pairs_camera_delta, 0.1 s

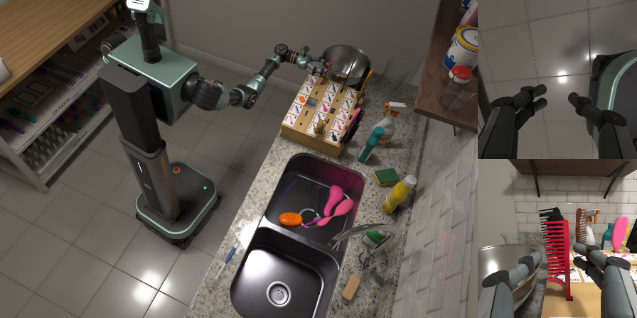R 423 -442 1633, 90 37 -22, -43 71 -56, 48, tips 0 -33 145, 12 32 147, -12 32 147. L -617 -99 2201, -11 43 90, 81 56 -17, 32, tips 0 25 145, 12 -24 147, -12 -23 146. Base. Camera 2193, 4 -55 -84

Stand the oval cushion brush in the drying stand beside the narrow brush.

R: position x=+0 y=+0 z=+0 grip=+1 thumb thumb_x=+0 thumb_y=+0 thumb_z=+0 index index_x=+0 index_y=+1 index_z=+0 middle middle_x=+0 middle_y=+1 middle_z=+0 | L: rotation rx=+0.1 ry=+0.0 rz=+0.0 grip=+1 thumb thumb_x=+0 thumb_y=+0 thumb_z=+0 index index_x=+0 index_y=+1 index_z=+0 middle middle_x=+0 middle_y=-1 middle_z=+0 | base forward=+0 left=+0 turn_left=+0.0
